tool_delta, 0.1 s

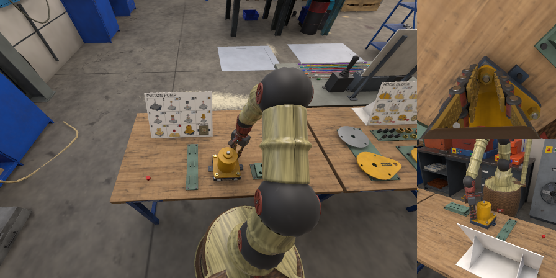R 162 834 529, -5 100 -5, 72 0 -70, 25. Base. Camera 1737, 0 79 61, 100 0 0

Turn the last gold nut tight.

R501499500500500474485 B500500500
